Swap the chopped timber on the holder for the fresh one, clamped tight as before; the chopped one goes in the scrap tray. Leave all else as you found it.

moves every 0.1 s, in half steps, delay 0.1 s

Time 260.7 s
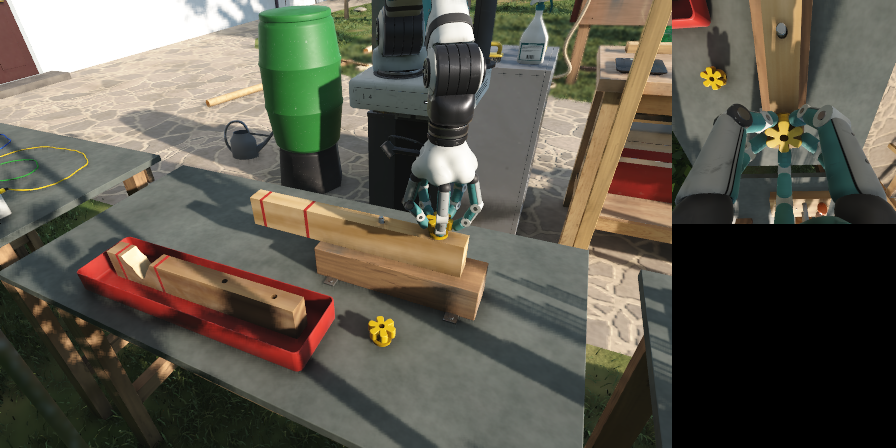C534 R538604402500600500600500505040t500474646i524491646m518523646r483524646l472491647e536484487

R499498503500608500500
R499498503500608500500
R499498503500608500500
R499498503500608500500
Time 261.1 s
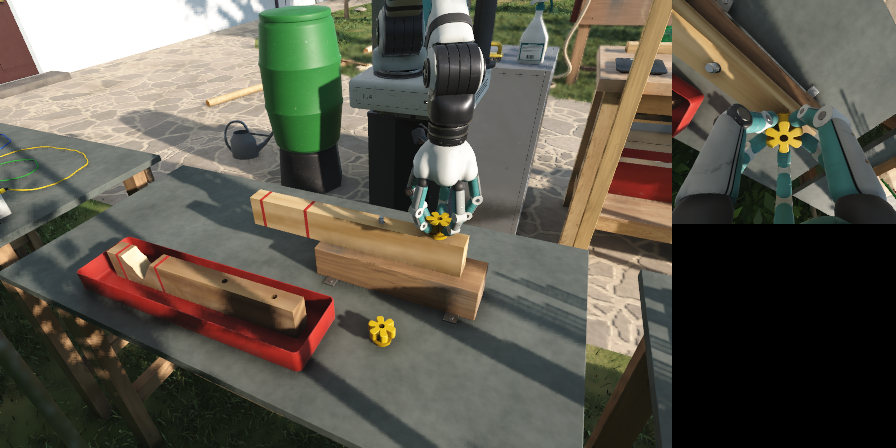C534 R538604402500600500573500432040t500474646i524491646m517523646r483524646l472491647e536483487

R498498501500608500500i488508493m488489493r508486493
R498498501502608499500
R498498501500608500500
R498498501500608500500
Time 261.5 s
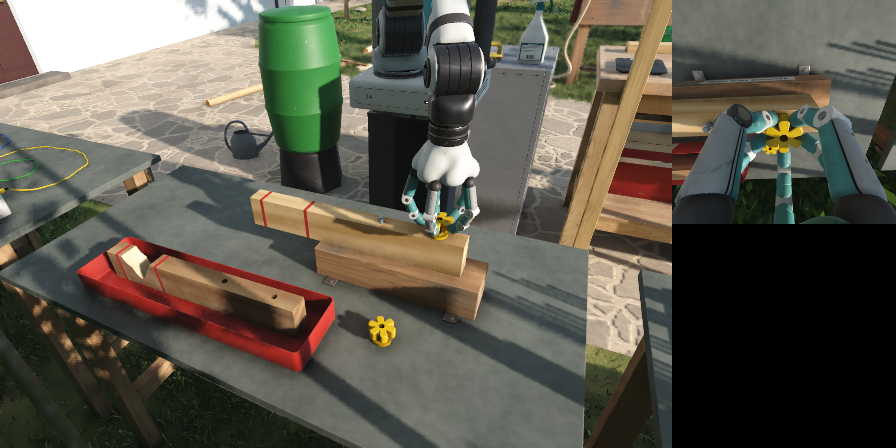C534 R538604402500600501503501400040t500474646i524492646m517523646r482524646l472491647e536484487

R499498503499608498500
R499498503499608498500i489509494
R498498504500608500500
R497498502500608500500
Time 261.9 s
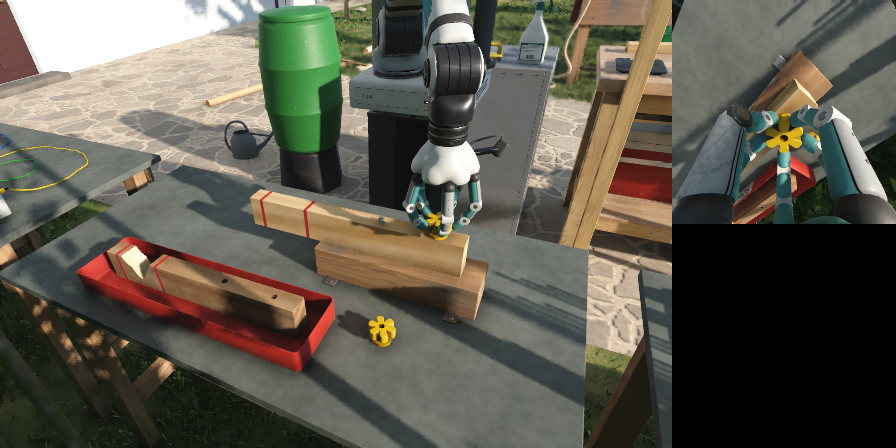C534 R538604402500600500430500428040t500474646i524492646m516524646r482524646l472491647e536484487

R497498502500608500500l517505492
R498498504500608500500
R498498504500608500500
R498498504499608498500
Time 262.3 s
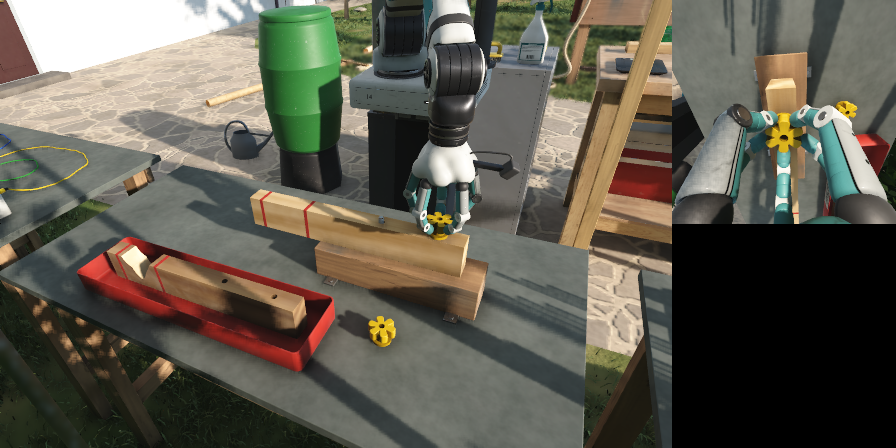C534 R538604402500600500400500499040t500474646i524492646m516524646r482524646l472491647e536484487

R498498504499608498500t500506498i494505497m494493497r505492497l509503497
R498498504500608500500t500501500i499500500m499499500r501499500l501500500
R499498503501608502500t500499500i501500500m500501500r500501500l499500500
R500498504500608500500m500501500r500501500
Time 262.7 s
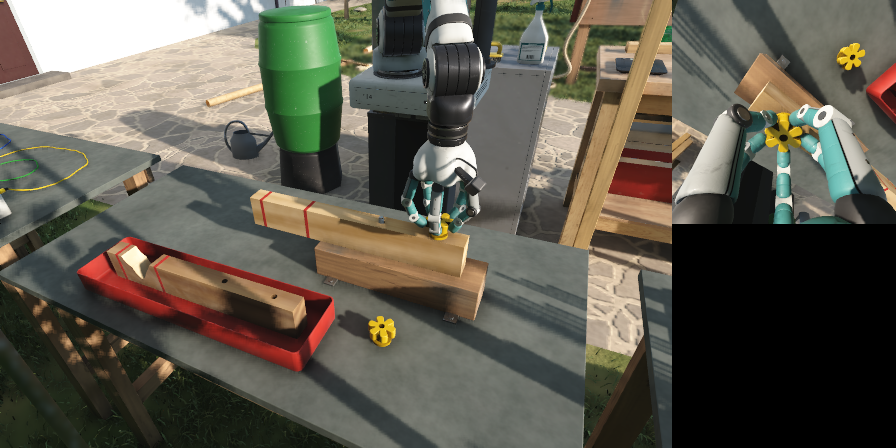C534 R538604402500600500430500571042t500473647i524491647m517524647r482525647l471491647e536484487

R500498504498582501500t500499499i501501499m500501499r499500499l500500499
R499498503498504501500i501501500r499500500l499499500
R499498503500430500500t500496500i505500500m502504500r497503500l496498500
R499498503500398500500t500491500i509498500m505506500r496506500l493498500
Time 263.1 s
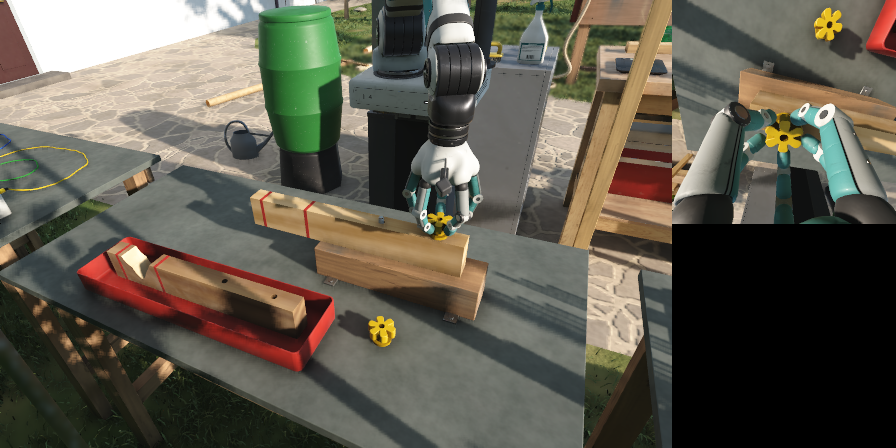C534 R538604402500600500453500588045t500471647i526491646m518525646r481526647l470490647e536483487

R499498503500394500500t500490499m504505500l495499499
R499498503500396500500t500494500i505498500m502502500r498503500l498500500
R499498503500396500500t500499500r501500500
R498498504500394500500r501498500l501500500
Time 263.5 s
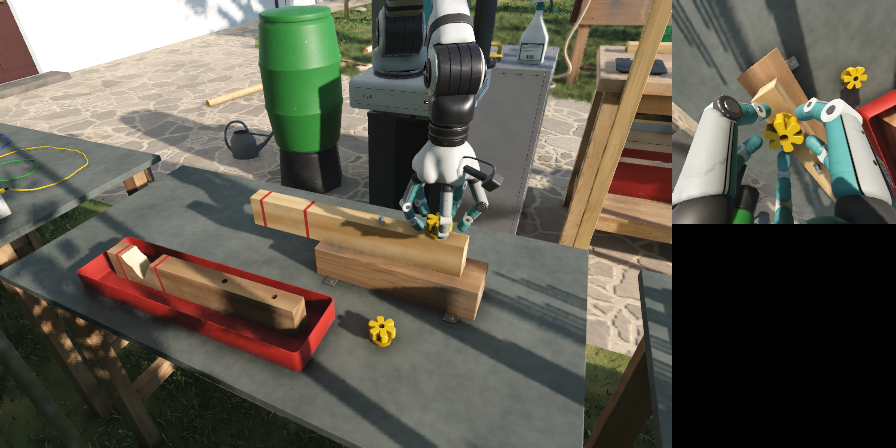C534 R538604402500600500405500531060t500462646i534489646m522530646r477531647l465489647e536484487

R499498503499394498500t500502500m500499500
R498496501499396498500r501499500
R498496501500396500500
R499498503500394500500
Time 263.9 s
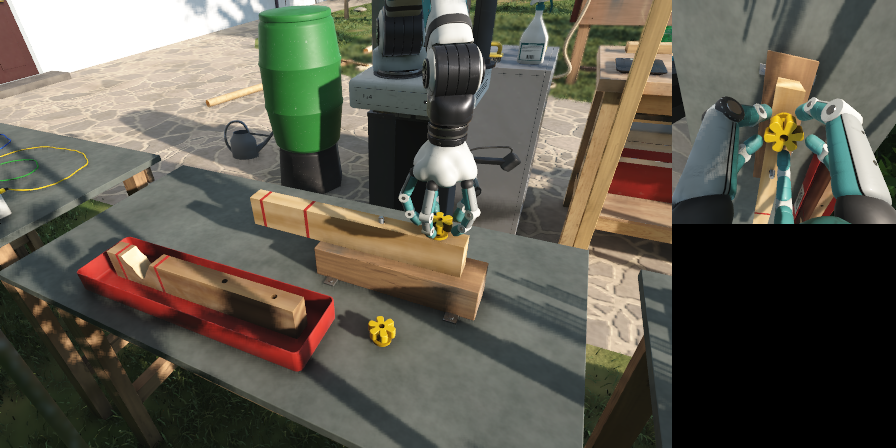C534 R538604402500600500411500455057t500464646i534489646m522529646r479529646l466489647e536484487

R499498503500394500500
R499498503500396500500
R499498503500396500500
R499498503500396500500
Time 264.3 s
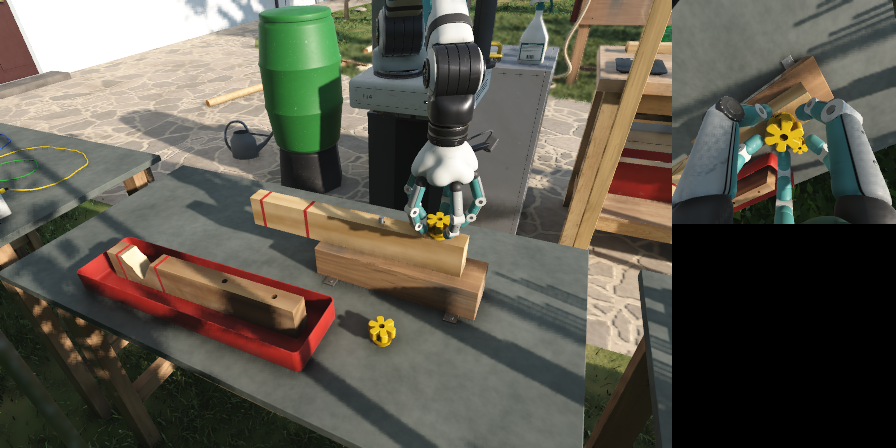C534 R538604402500600500477500403056t500464646i534489646m522529646r479529646l466489647e536484487

R499498503500394500500
R499498503500394500500
R499498503500396500500
R499498503499396498500
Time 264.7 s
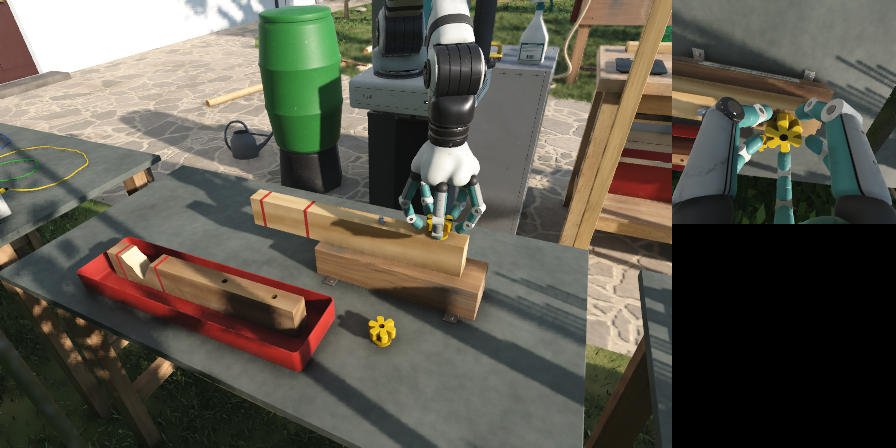C534 R538604402500600501544501410056t500464646i534489646m522529646r479529646l466489647e536484486

R499498503499396498500
R498498504498394501500
R498498504498394501500
R499496503500396500500t500502500i498501500m499499500r501498500l502501500
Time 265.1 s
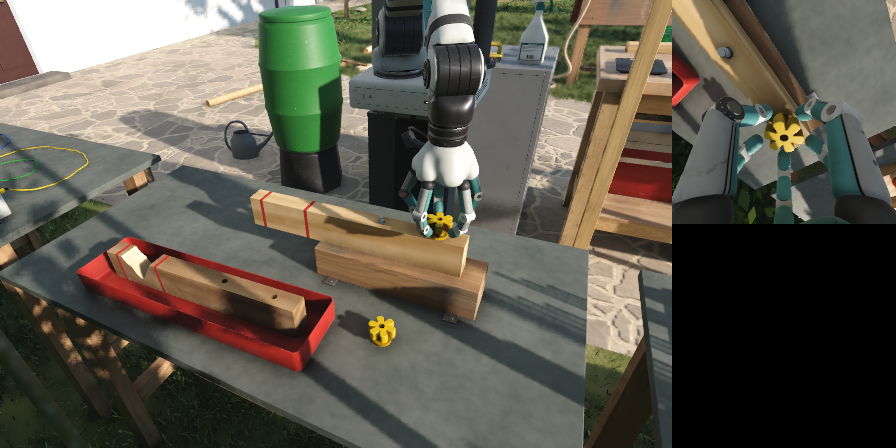C534 R538604402500600500594500466056t500464646i534489646m522529646r479529646l466489647e536484487

R499496503500396500500t500505500i496501500m497497500r503496500l505502500
R499498503500402500500
R499498503500438500500t500505500i496501500m497497500r503496500l505502500
Rt500505500i496502500m498496500r503496500l505501500
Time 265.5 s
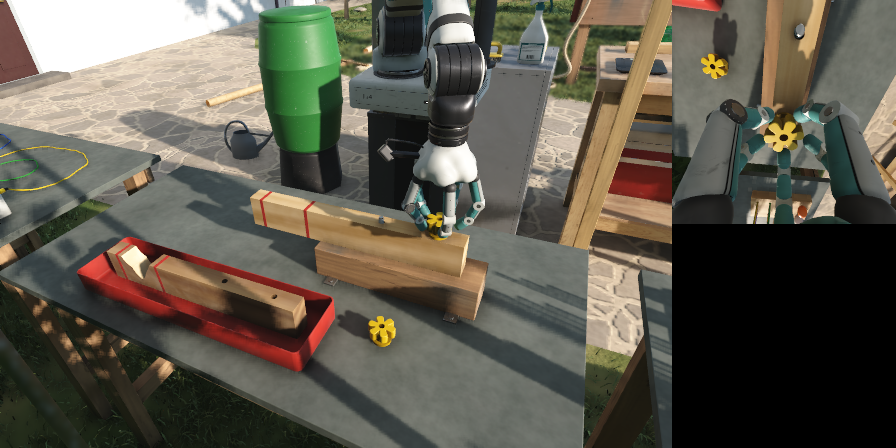C534 R538604402500600500593500537049t500468646i531490646m519527646r481526647l470490647e536484487

R499498503500496500500t500499500i496502500m498496500r503496500l505501500
Rt500499500i499500500m498496500r503496500l501500500
Rm500500501r503496500
Rm500501500r503496500
Rt500502499i497501499m499498499r501499499l503501499
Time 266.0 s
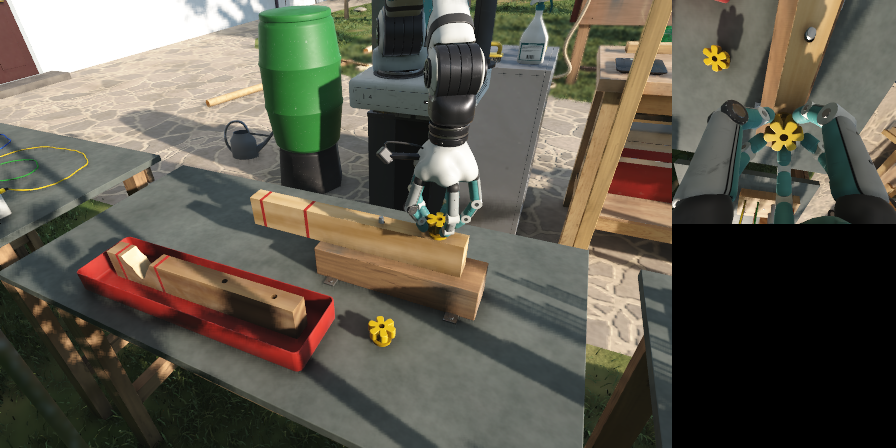C534 R538604402500600501591500541043t500468647i529490647m518524647r485521647l471490647e536484486

R498498501500524500500t500508497i488504495m493490495r506492495l512504495
R499498503500564500500t500516493i478507489m487482489r512483488l522507489
R499498503500594500500t500522489i470510482m482476483r517475482l530509482
R499498503498604501500m483477484r516476483l529508483
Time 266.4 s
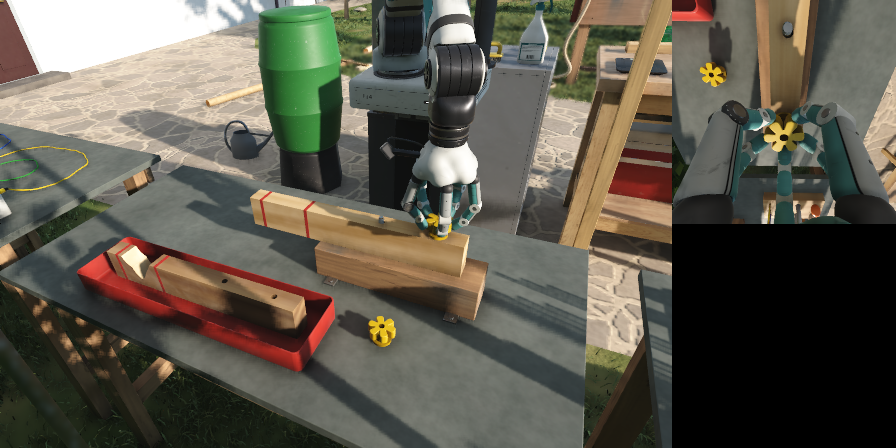C534 R538604402500600501600500502037t500471646i528490646m515522645r487520645l474493646e536484486

R498496504498604501500m485478485r515477484
R498496504499604498500t500520490i471511483m487478486l528506484
R499496503499604498500m489478487r514477484
R499496503500604500500
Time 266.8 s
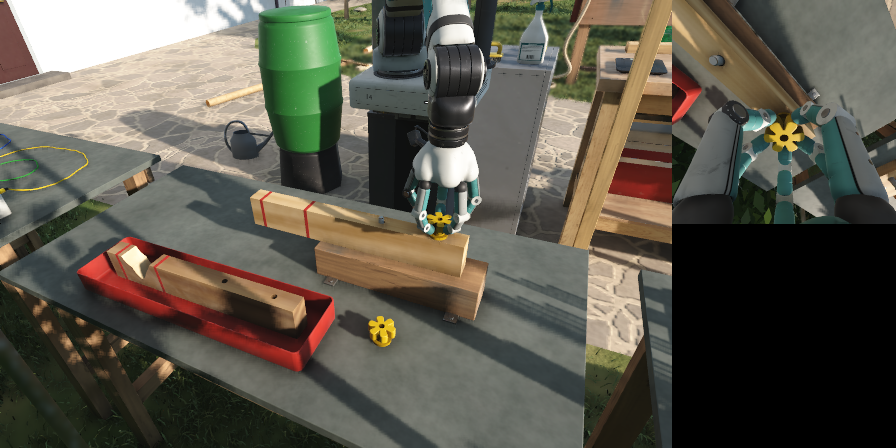C534 R538604402500600500579500439035t500471646i528490646m512521645r487520645l474493646e536484487

R499496503500604500500
R499496503500606500500m490478487r513477484l529505484
R499496503499606498500
R499496503499604498500
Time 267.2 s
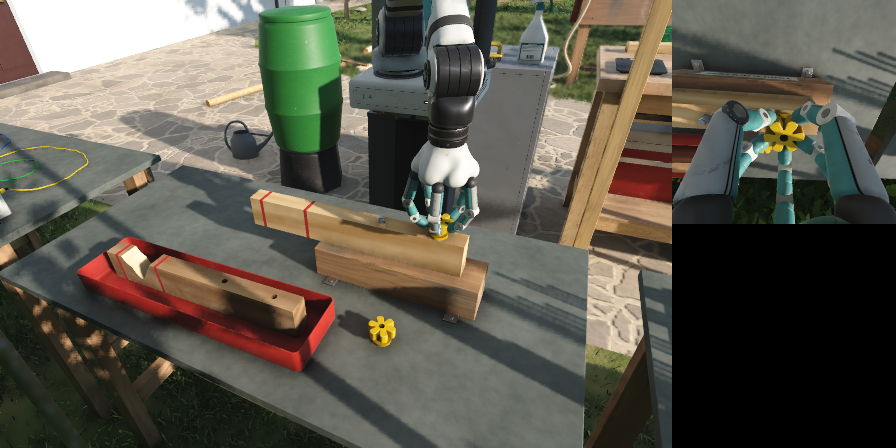C534 R538604402500600501514501401035t500471646i528490646m512521645r487519645l474493646e536484486

R499496503500604500500
R499496503500604500500m491477487r513476484l529504484
R499496503500602500500
R499496503500584500500
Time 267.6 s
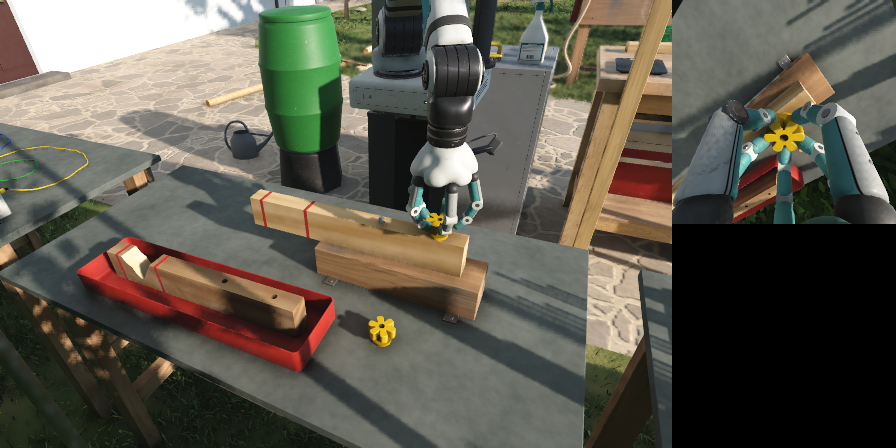C534 R537604402501600500441501419035t500471646i528491646m512521645r487519645l474492646e536484486

R499496503500560500500
R501496502498546501500m492477487r512477485
R501496502498542501500
R501496502500540500500
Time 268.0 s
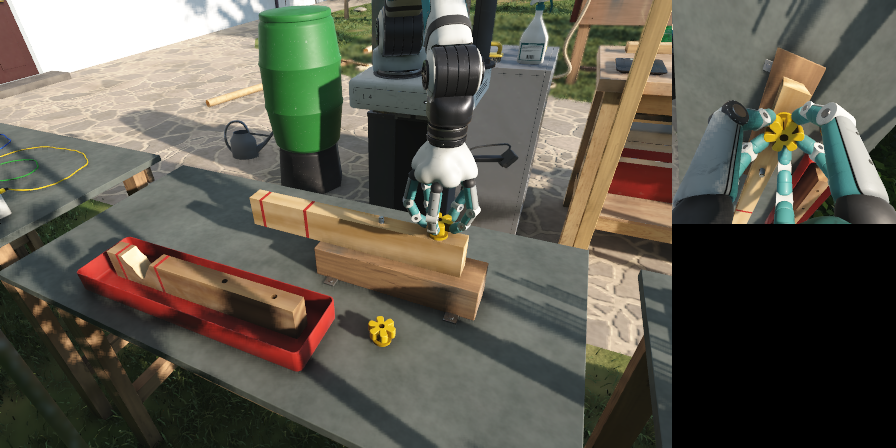C534 R537604402500600500412500452035t500471646i528490646m513521645r487519645l474493646e536484487

R501496502500540500500
R501496502500542500500
R501496502500542500500i471512483m493477487r511476485l530504483
R501496502500542500500
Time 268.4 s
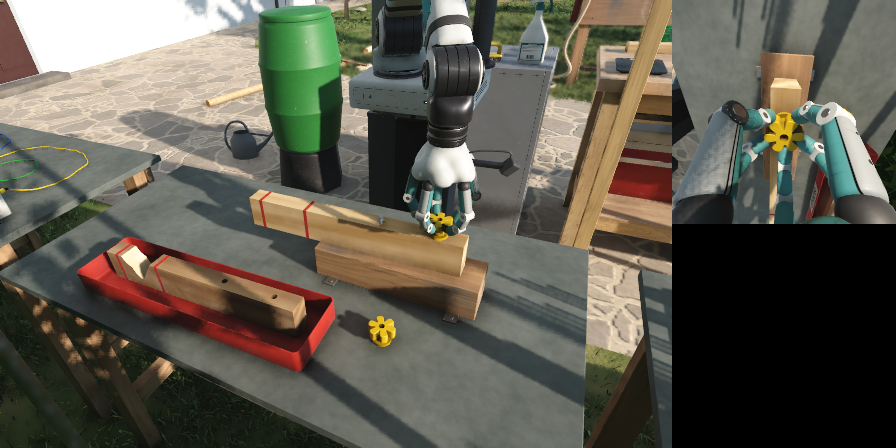C534 R537604402500600500402500480035t500471646i528490646m513521645r488520645l474493646e536484487

R501496502500540500500t500521489r510476485l530502483
R501496502500542500500
R500496500500542500500
R500496500498534501500t500520490i472513483m492478488r507475486
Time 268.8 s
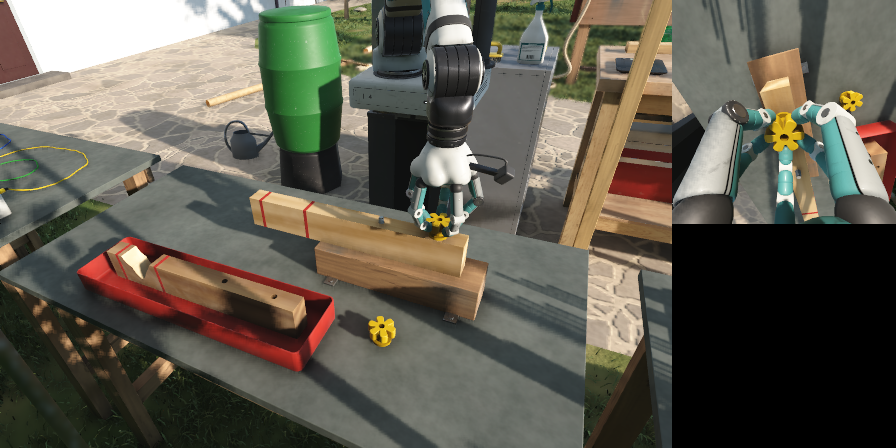C534 R537604402500600500401500510035t500471646i528490646m515520645r489520645l474493646e536484487

R500496500498522501500
R500496500500518500500i472515483r505474486l531500483
R500496500500516500500
R500496500500516500500i472516483m490480488l531498483
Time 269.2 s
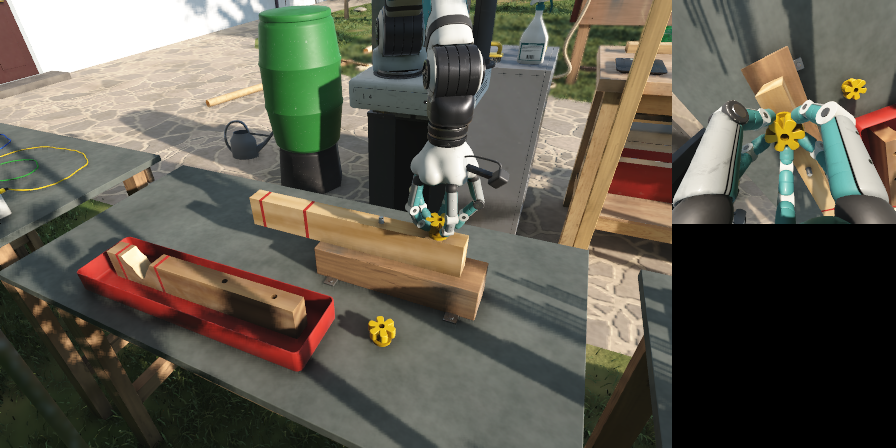C534 R538604402500600500403500525035t500471646i528489646m516519645r490520645l474494646e536484487

R500496500500518500500
R499496498500518500500i472517482m489480488r503473486
R499496498500518500500
R499498503500500500500i472518482m489481488r502472486l531497482
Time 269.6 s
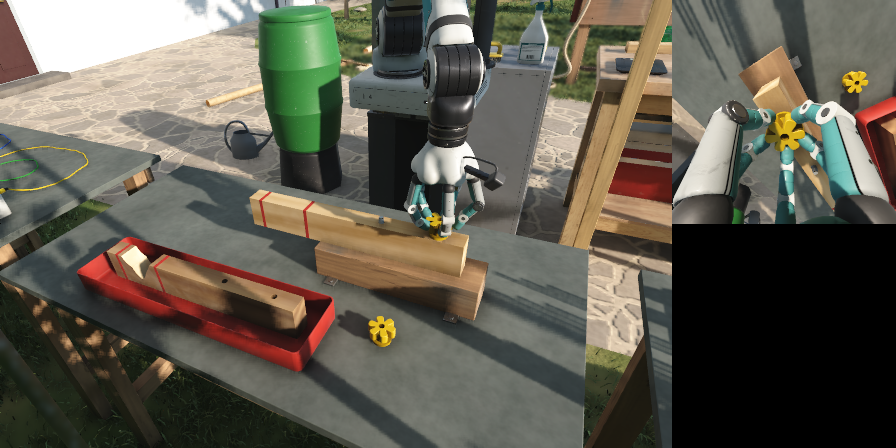C534 R538604403500600500406500535035t500471646i528489646m516519645r490521645l474494646e536484487

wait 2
Rt500521490r501473487l531497483
hold
Rt500518492i475515485m491483491r505477488l528497486
Rt500508497i489507495m496493497r500490496l512500495
Rt500500499i500500501m500500501r499500500l500501500
Rt500499500i501500500m500501500l499500500
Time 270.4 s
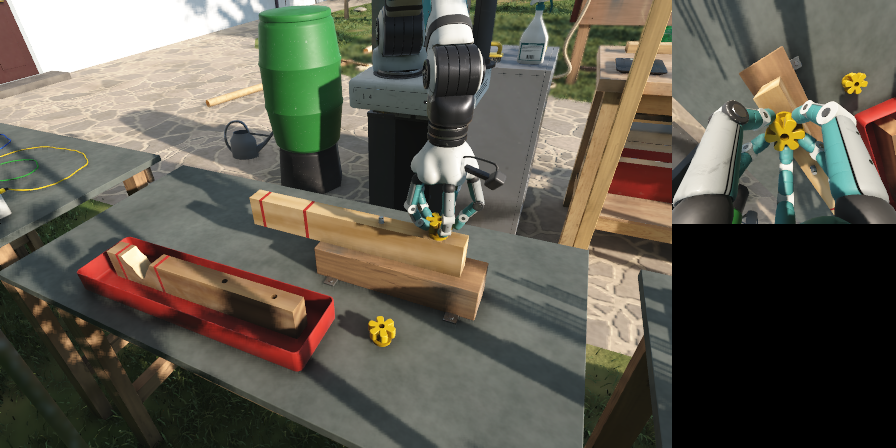C534 R538604403500600500405500532036t500470646i529489646m516520646r489521645l474493646e536483487

R499498503500502500500r499500500
Rt500500499m501500499l500499499
Rt500498499i501500499m501501499r498501499l499498499
Rt500494500i505499500m505506500r493505500l493496500
Rt500490500i509498499m508511500r487511500l489494500
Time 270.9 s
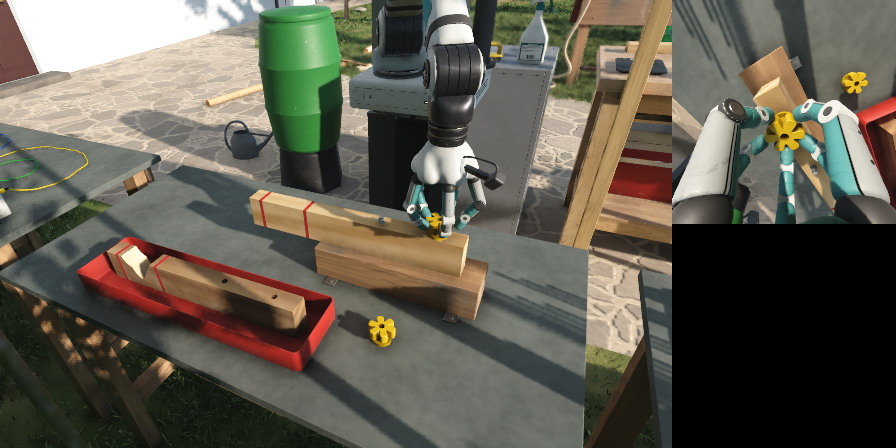C534 R538604402500600500405500533041t500467645i531489646m516522645r489523645l471493646e536483487

Rt500493501i507499500m507510501r486512501l491495501
Rt500497501i504500500m504506501r493507501l495498501
Rt500501501r498502501
hold
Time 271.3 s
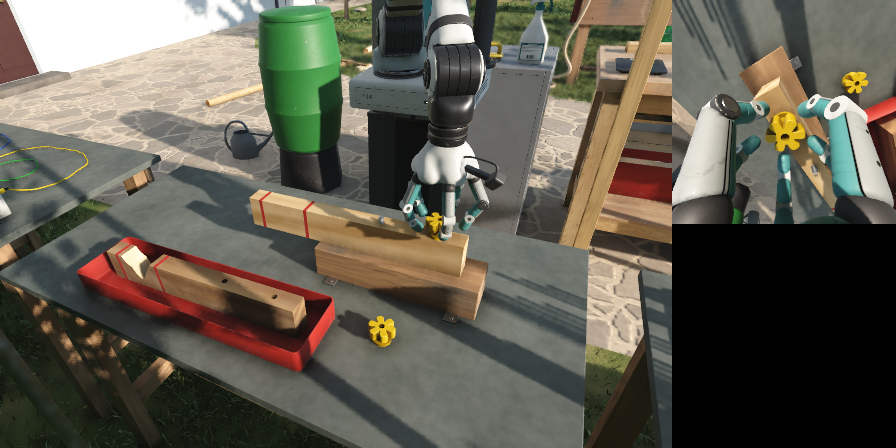C534 R538604403500600500406500533064t500460647i538488646m524532646r476533646l462488647e536483487

R499492503
R499484503
R499472503500496500500
R498464501500488500500
R486462490500458500500
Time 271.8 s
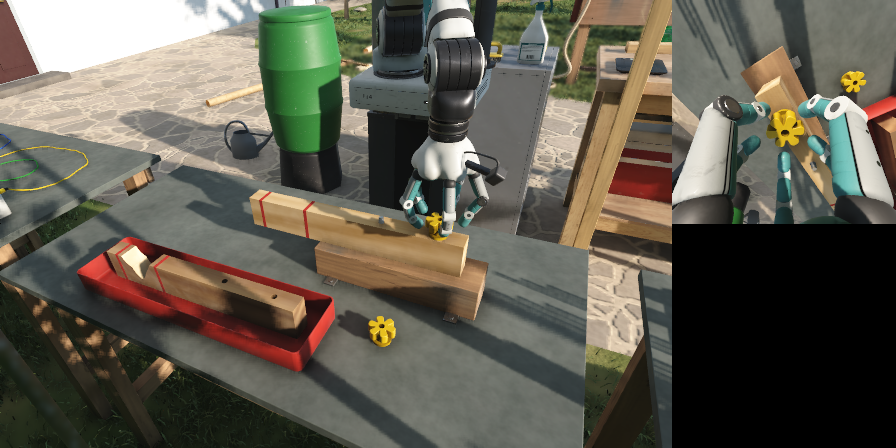C534 R538600403500600500405500531063t500461647i538488646m524532646r477532647l462488647e536482489

R472466475500424500500
R462478463500406500500
R459490458500402500500
R455496455500402500500
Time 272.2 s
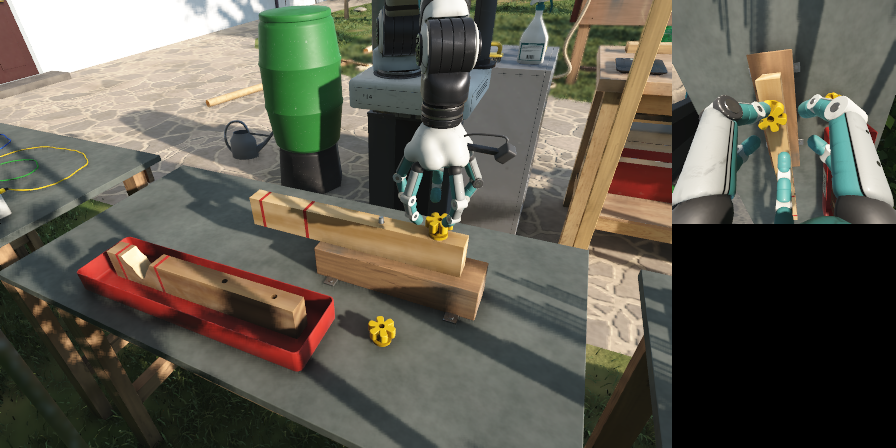C534 R533595397500600500401500485063t500461647i538488646m524532646r477532647l462488647e534483487

R455500455500402500500
R455504455499402498500
R456508457499400498500
R457516459498400501500
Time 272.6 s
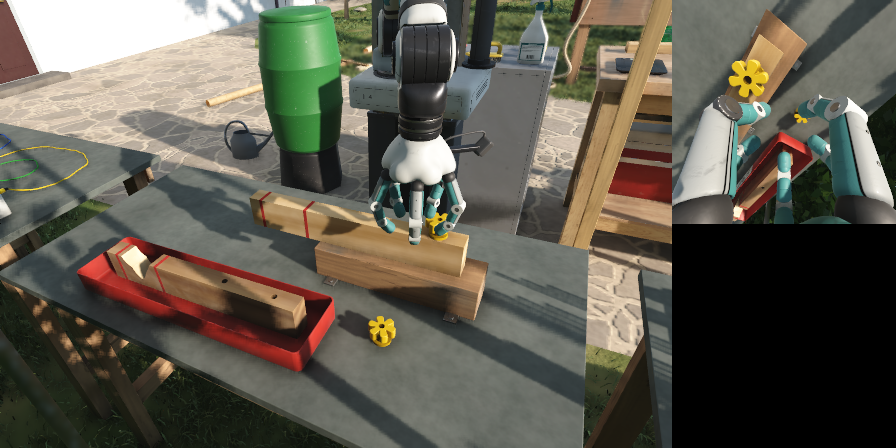C534 R523595387500600501436501423063t500461647i538488646m524532646r477532647l462488647e530490480

R461526461498402501500
R463536464498402501500
R469544470498398501500
R475552476498396501500
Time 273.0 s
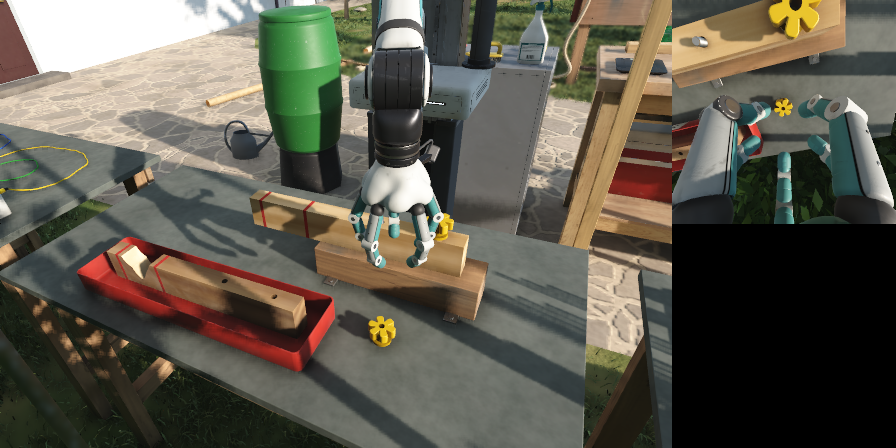C534 R515601378500600501504501400063t500461647i538488646m524532646r477532647l462488647e526500472

R482558483500396500500
R486562490499398498500
R492564495497398499500
R496564500498398501500
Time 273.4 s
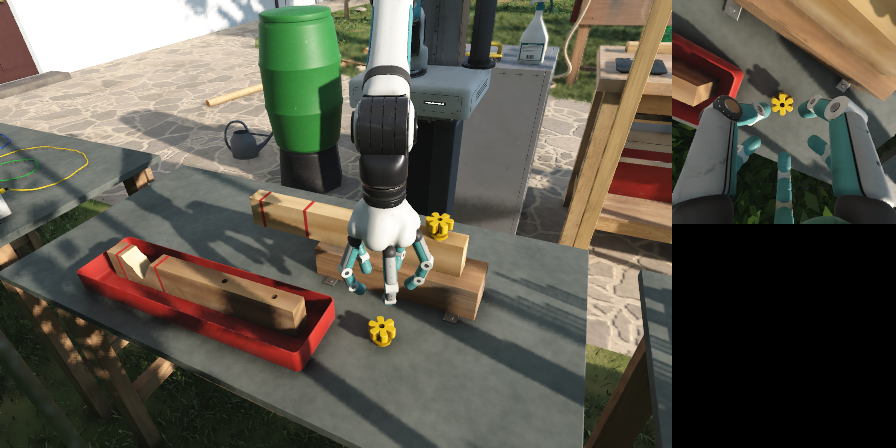C534 R511614374500600501572500431063t500461647i538488646m524532646r477532647l462488647e524511467

R499560503498404501500
R499550503500420500500
R499536503500442500500
R499520503498464501500
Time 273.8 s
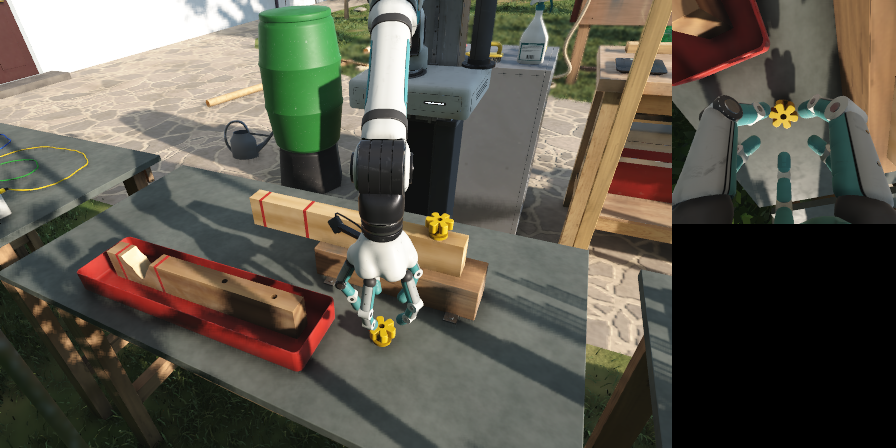C534 R510628373500600501600500497063t500461647i538488646m524532646r477532647l462488647e523519463

R499506503497484499500
R499498503
R499496503500500500500
R499498503
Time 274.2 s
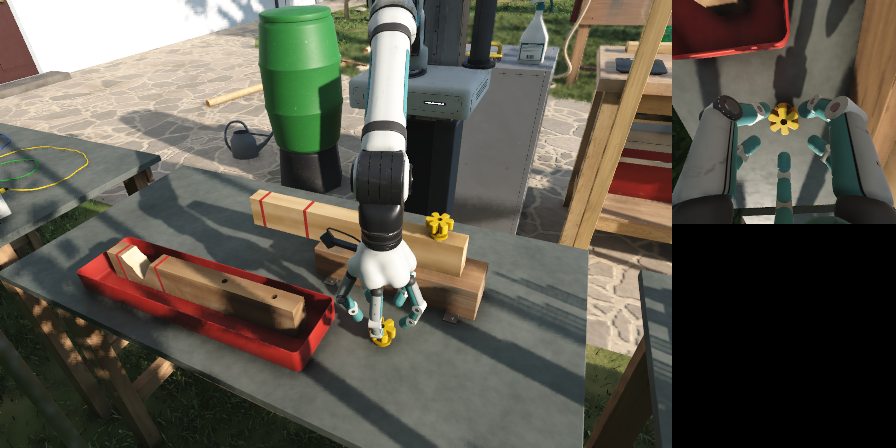C534 R510630373500600500600500509063t500461647i538488646m524532646r477532647l462488647e523519463

hold
hold
R499514503
R501530502t500502500i499500500m499499500r501498500l503500500
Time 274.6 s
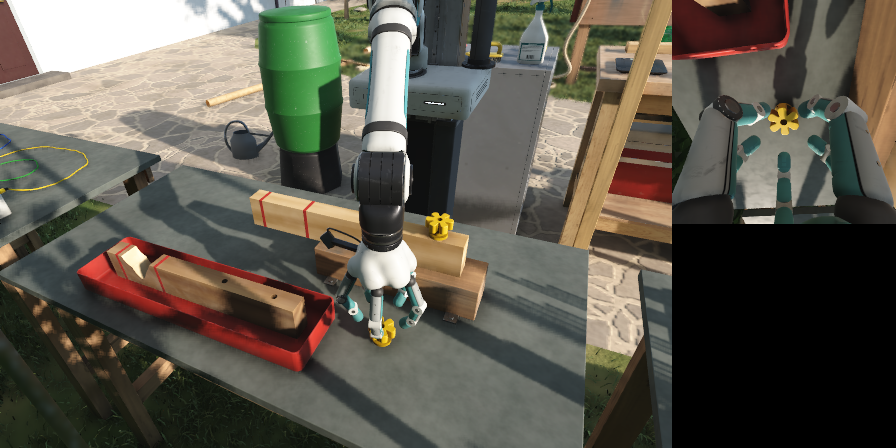C534 R510630373500600500600500509063t500461647i538488646m524532646r477532647l462488647e523519463

R501540502t500506500i496501500m497497500r503496500l506501500
R498536501r503496500
R498520504t500506500i496501500m497497500r503496500l506502500
Rt500506500i496501500m497496500r503496500l506502500
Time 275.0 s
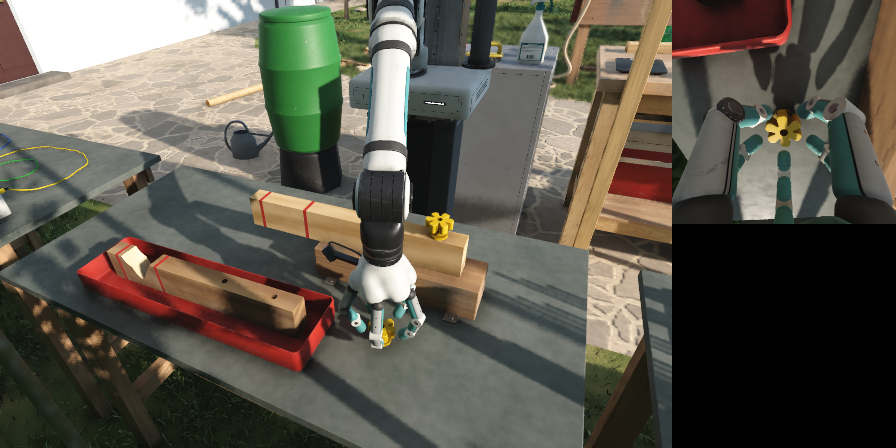C534 R510638373500600500600500509056t500465647i535489646m522530646r479530647l466489647e523524461

R499498503t500506500i496501500r503496500l506502500
Rt500506500i496501501m497496501r503496500l506502500
Rt500506500i496501500m497496500r503496500l506502499
Rt500505500i496502500m497496500r503496500l506502499
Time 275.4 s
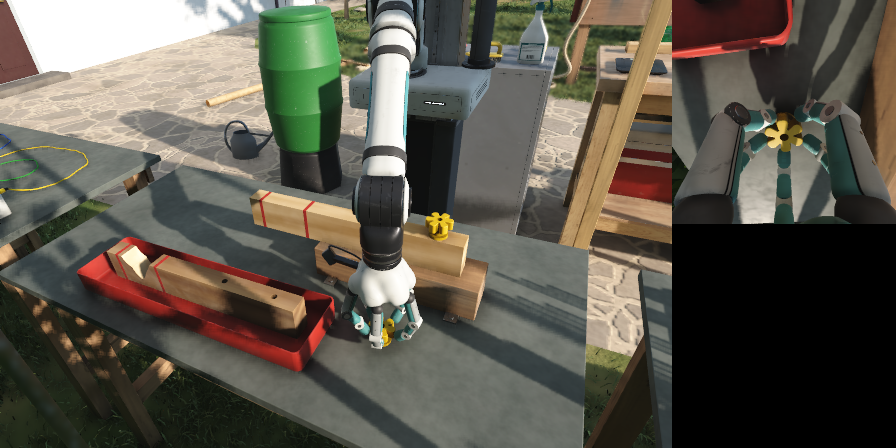C534 R510639373500600500600500509045t500472647i531490646m519526647r482525647l472491647e523525461

Rt500501500i495502500m500499500r500499500l501500500
R499496503t500503499i498501500m498497499r502497499l503501499
Rt500507497i493502497m494492496r505492496l509503496
Rt500511495i488504494m490487493r509487493l515505493
